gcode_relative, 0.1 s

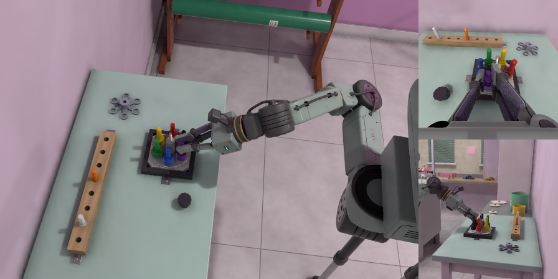R 667 -108 84, 83 9 -56, 11 -99 0, 11. Base. Camera 558 535 1054, 4 -57 -82, -98 -17 7

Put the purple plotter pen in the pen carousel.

G91 G1 X0.0 Y0.0 Z0.0 A0.0 B0.0 C0.0 S26.1
